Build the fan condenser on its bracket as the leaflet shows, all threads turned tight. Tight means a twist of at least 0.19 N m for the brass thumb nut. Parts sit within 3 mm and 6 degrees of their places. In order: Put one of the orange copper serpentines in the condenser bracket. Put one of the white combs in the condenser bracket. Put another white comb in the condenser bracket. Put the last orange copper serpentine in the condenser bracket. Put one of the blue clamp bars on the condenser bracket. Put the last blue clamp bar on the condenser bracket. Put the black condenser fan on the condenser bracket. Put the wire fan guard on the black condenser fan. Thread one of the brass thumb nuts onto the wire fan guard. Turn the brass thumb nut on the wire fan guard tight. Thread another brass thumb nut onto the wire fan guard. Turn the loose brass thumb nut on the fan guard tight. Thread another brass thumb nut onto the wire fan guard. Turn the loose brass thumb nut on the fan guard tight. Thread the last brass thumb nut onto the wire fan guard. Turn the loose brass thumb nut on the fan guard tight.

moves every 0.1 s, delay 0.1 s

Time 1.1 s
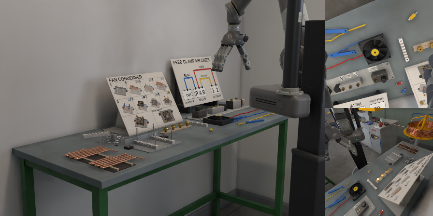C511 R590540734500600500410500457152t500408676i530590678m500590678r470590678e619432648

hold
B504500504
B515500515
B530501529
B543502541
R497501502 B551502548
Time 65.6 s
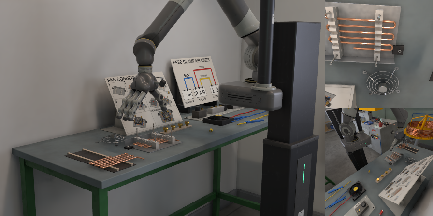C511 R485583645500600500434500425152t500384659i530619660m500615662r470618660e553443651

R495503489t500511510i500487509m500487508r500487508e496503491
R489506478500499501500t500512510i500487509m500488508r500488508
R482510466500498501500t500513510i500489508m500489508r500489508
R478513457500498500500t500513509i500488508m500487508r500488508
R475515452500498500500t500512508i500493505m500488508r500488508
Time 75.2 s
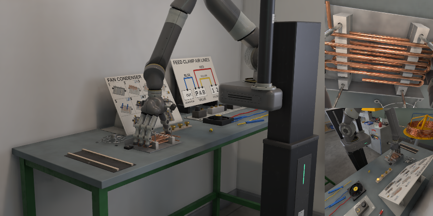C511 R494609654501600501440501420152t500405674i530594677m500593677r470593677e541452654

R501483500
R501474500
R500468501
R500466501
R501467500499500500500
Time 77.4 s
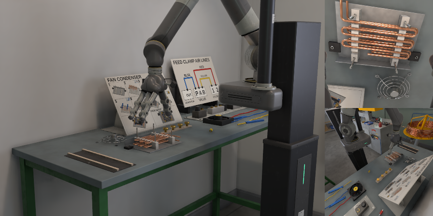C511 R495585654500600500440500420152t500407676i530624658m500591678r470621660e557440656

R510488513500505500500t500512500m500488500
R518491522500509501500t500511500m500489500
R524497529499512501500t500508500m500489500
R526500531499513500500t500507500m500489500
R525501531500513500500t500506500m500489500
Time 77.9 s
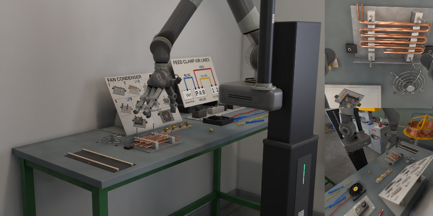C511 R501582662499600500432499426132t500421676i530625657m500576678r470620661e565436659

R526501531500513500500t500506499m500489499
R526500532499513501500t500507499m500489500
R526500532499513501500t500508499m500488500
R526501532500513500500t500508499m500487500
R526501531500513500500t500509500m500488499
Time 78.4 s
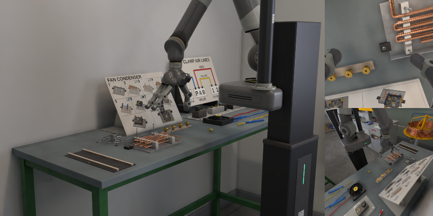C511 R515582679497600498416496446105t500430676i530625657m500559678r470620661e574433665

R526501531500513500500t500509500m500488493
R527501531500513500500t500509500m500488487
R527502530500513501500t500510500m500487484
R527502529501513501500t500510500m500489488
R529502530501513500500t500510497m500490494e506500504
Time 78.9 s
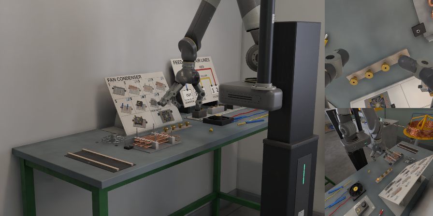C511 R532583698495600498404495472070t500443676i530625657m500537666r470620661e580431669

R529503529500513500500t500512490m500491498
R529504528500513500500t500512486m500495500
R530504528501513500500t500513485m500496500
R530504527501513501500t500511490
R530505526500513501500t500508495
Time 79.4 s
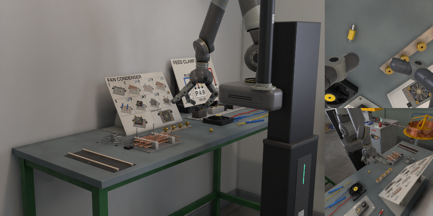C511 R548584714493600500400493497040t500461663i530625657m500526660r470620661e584431673

R531505526500513500500t500506499
R531505526501513500500t500505500
R532506525501513500500t500502501
R532507524501513500500t500504500r500505496
R532507524501513501500
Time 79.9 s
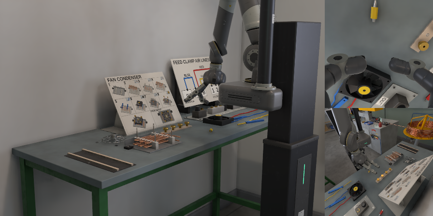C511 R566587728492600502403492522030t500471658i530625657m500524660r470620661e585432681

R533507523500513501500
R534507522500512500500t500501500
R533508521501512500500e501506519
R533508521501513500500
R534508521501513500500
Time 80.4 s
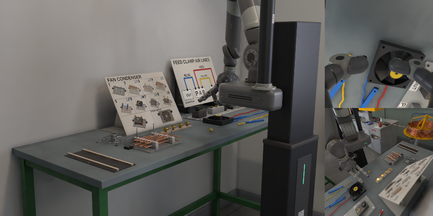C511 R582591740491600504410490543027t500474658i530625657m500524660r470625657e587435692

R534508520501513501500
R534508520501513501500
R534509520501512500500
R534508520501512500500
R534508520501513500500
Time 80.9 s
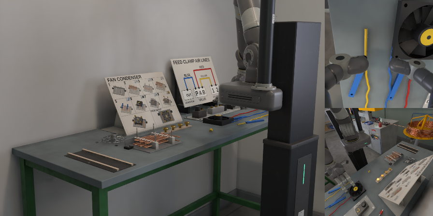C511 R603596752491599507426488566027t500474658i530625657m500524660r470625657e592440705

R534508520501513500500
R534509520501512500500e509513521
R532511519502512500500e509514521
R528513517502511500500e512514521
R518517511501507500500e512514519
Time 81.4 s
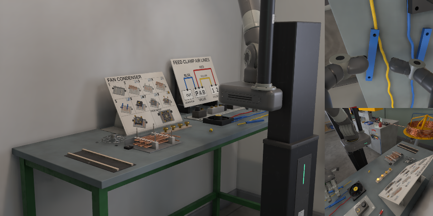C511 R621601763492599510442487580027t500474658i530625657m500524660r470625657e598447717

R507519504
R501512501
R500503500
hold
hold
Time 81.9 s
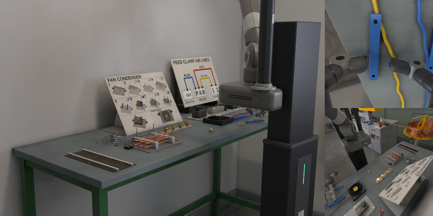C511 R627608767493599512449486585027t500474658i530625657m500524660r470625657e603452724

R500507498500501500500
R500513497
R500514498
R500511499
R500509499
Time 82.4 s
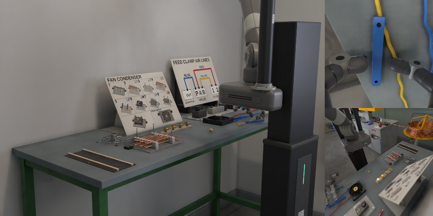C511 R627613766493599512450486585027t500474658i530625657m500524660r470625657e605455727

R500507500
R501504501
R500501500
hold
hold
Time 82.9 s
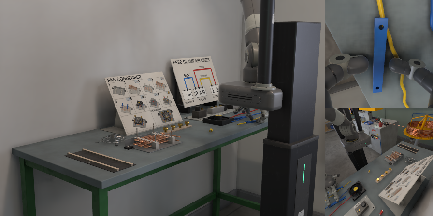C511 R628616766493599512450486585027t500474658i530625657m500524660r470625657e607456729

Rt500504500m500496500
Rm500495500
Rt500504500m500495500
Rt500504500m500495500
Rm500495500
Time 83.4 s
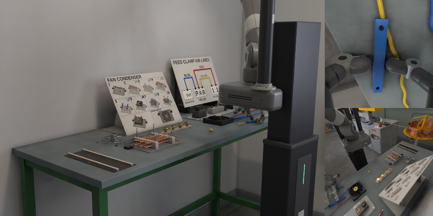C511 R628616765493599512450486585019t500477658i530625657m500520660r470625657e608456728

Rt500503500m500495500
Rt500504500m500495500
Rt500504500m500495500
Rt500504499m500495500
Rt500500499m500499499
Rt500502498i500499501m500496497r500498502
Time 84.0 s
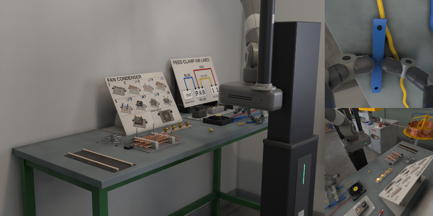C511 R628616765493599512450486585008t500481659i530625657m500513661r470625657e608456728

Rt500504497i500495504m500492495r500494505
Rt500506497i500491508m500490495r500493506
Rr500492506
Ri500492506m500489494r500492506
Ri500492506r500492506
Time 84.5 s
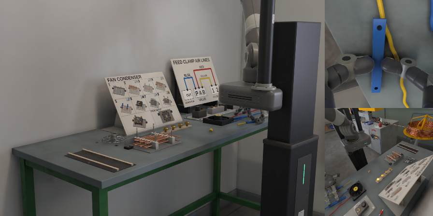C511 R628616765493599512450486585008t500481658i530618663m500513660r470618662e607456728

Ri500492506r500492505
Ri500492505r500492505
Ri500495503r500492505
Ri500498501r500492505
R500499500i500496502r500492505
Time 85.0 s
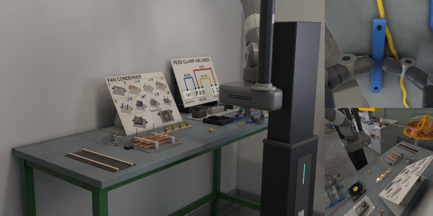C511 R628616765493599512450486585008t500481658i530606671m500513660r470607670e607456728

R500492500
R498484499
R489477495500503500500i500495502r500498501
R478474489500506500500
R464478482499509499500i500495502r500499500
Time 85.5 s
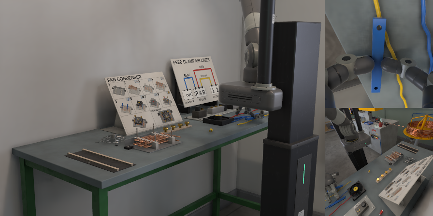C511 R626610765493599512452486586008t500481658i530602673m500513660r470599675e603452724

R454485477499512499500i500495502
R451489476499512499500e470485471
R452489476499512500500r500498501e478486470
R454489476499511500500e482487471
R456490477498511500500e482490472
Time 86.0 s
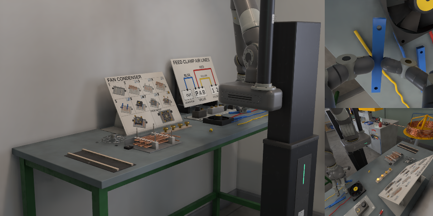C511 R602600753497599513471487595008t500481658i530595676m500513660r470597675e588442707

R457491478498511500500e481492472
R458492476499511500500e482493472
R459493475499511500500e483494472
R459493473499512500500e485495472
R459494471499512501500e487496472
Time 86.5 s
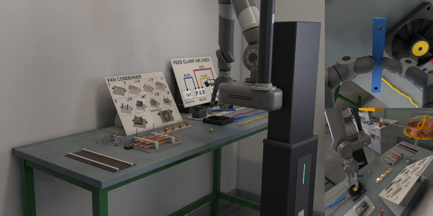C511 R578595740500599511491489599008t500481658i530595676m500513660r470596676e578437691

R459494470499512501500e489496473
R459495468499512500500e492497475
R458496467499513500500e494498478
R459496465498513501500e495499481
R459496464498513501500e495499483
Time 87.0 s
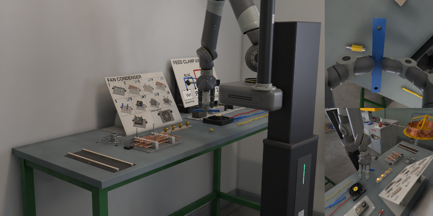C511 R554593723502599510514490598008t500481658i530595676m500513660r470596676e571435676

R458497461499513501500e492501482
R457498459499514501500e488503479
R456498458499514501500
R456498457498514501500
R457499456498514501500
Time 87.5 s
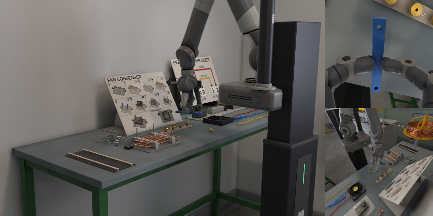C511 R533591703503600508537491593008t500481658i530595676m500513660r470596676e565436663

R459499456499514501500
R462500459499512501500
R465500462499511501500
R472500470499509501500
R480500478499506501500
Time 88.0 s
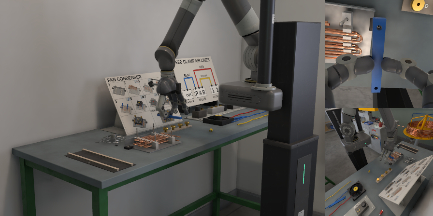C511 R510591680505600506559492580008t500481658i530595676m500513660r470596676e557441649

R490500488499504501500
R497500496
hold
R500500501
hold
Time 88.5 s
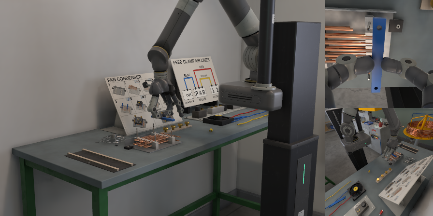C511 R502591671504600505567493574008t500481658i530595676m500513660r470596676e555443646

hold
R500504494
R500509489500499499500
R500510489501499499500
R499509493
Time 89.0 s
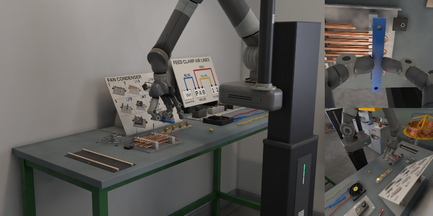C511 R502593668505600505566493575008t500481658i530595676m500513660r470596676e553444645

R500507497
R500505500
R500504500
R500505500
R500507500
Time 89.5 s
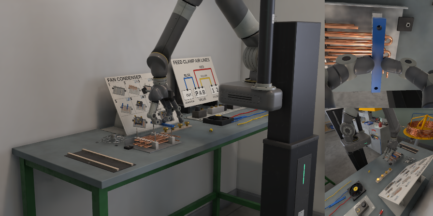C511 R502597667505600506566493575008t500481658i530595676m500513660r470596676e550446643

R500510500
R500515500
R501517500
R500514500
R500510500
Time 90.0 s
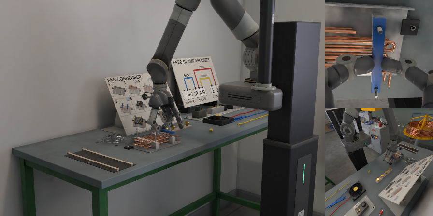C511 R502604667505600506566492575008t500481658i530595676m500513660r470596676e545450643

R500507500
R501505500
R500503501
hold
hold
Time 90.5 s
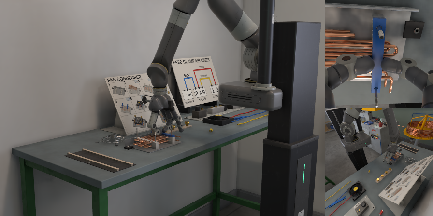C511 R502608667505600506566493575008t500481658i530595676m500513660r470596676e542452643

hold
Rt500503499m500494497
Rt500500499m500499500
Rt500498500m500502500
Rt500497500m500503500
Rt500495500m500505500
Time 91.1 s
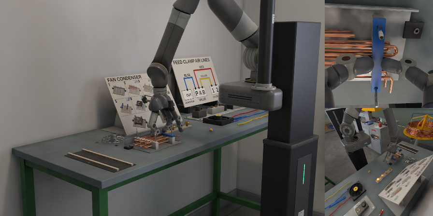C511 R502608667505600506566493575008t500481658i530595676m500513660r470596676e542452643

Rt500492500i500514493m500510500r500514492
Rt500495500i500520489r500517490
Ri500522487r500517490
Ri500516489r500516489
Ri500511491r500513490
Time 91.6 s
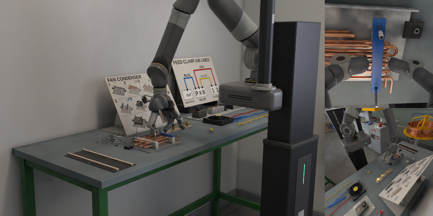C511 R502608667505600506566493575026t500474658i530615665m500523660r470612667e542452643

Rr500510492
Ri500504496
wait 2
Ri500501499
hold
R501494500
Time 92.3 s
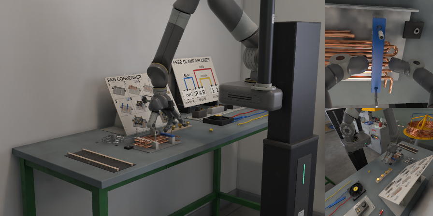C511 R502608667505600506566493575026t500474658i530624657m500524660r470625657e542452643

R502484501
R509481510500497500500
R522486525500492499500
R533492538500488499500
R538495544500486500500
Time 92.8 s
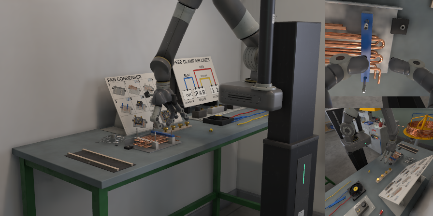C511 R505601670504600506563493578026t500474658i530624657m500524660r470624657e549447647

R540495546500485500500
R541495546500485500500
R540495546500486500500
R539496544500486499500
R537497543501487499500
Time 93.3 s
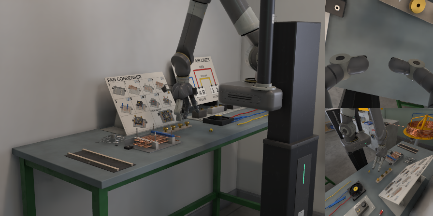C511 R529598697502600506536493593026t500474658i530625657m500524660r470624657e559439666

R535498540501488499500
R534498539500488500500e516498524
R535499540500487500500e513500522
R536500541501487499500e510501522
R536501542501487499500e508503523
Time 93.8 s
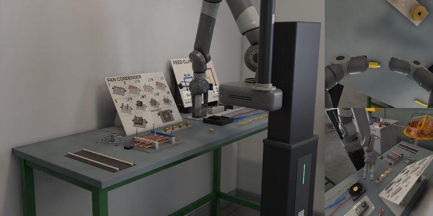C511 R547597718500600506514494599026t500474658i530625657m500524660r470624657e569437682

R537502543500487500500e508505524
R537504542500487500500e508507526
R537504542501486500500e507508527
R536504541501486499500e509509528
R535505540501487499500e515509530
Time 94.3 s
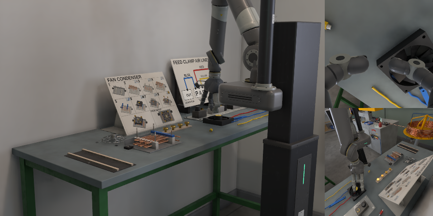C511 R568598741499600506489494599026t500474658i530625657m500524660r470624657e575440696

R535506541501487500500e520511532
R537507543500486500500
R539508545500486500500
R540508546501486500500
R540507545501486500500
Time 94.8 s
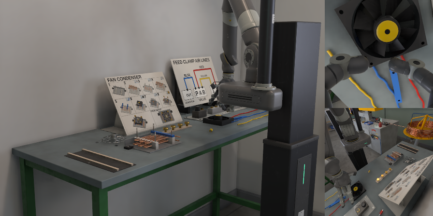C511 R590602767497600506460494591026t500474658i530625657m500524660r470624657e586447715

R536506541501487500500
R531507536501489500500
R522510525501492500500
R511511513501496500500
R504506505501499500500
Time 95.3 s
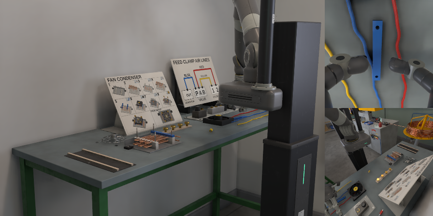C511 R609607788496600505440494580026t500474658i530625657m500524660r470624657e599457729

hold
hold
R500500500500500500500
R500500500
hold
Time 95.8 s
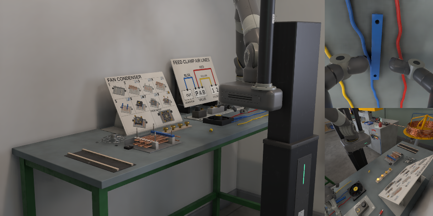C511 R610608789496600506439493579026t500474658i530625657m500524660r470624657e600458730

R500501499
R501508499
R501514498
R501514499
R501511499
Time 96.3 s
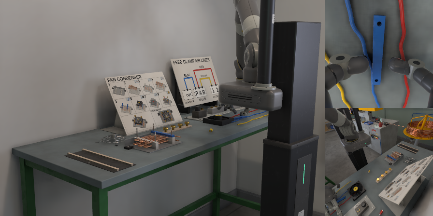C511 R610613788496600505439493579026t500474658i530625657m500524660r470624657e601460732

R500509500
R500507500
R500504500
hold
hold
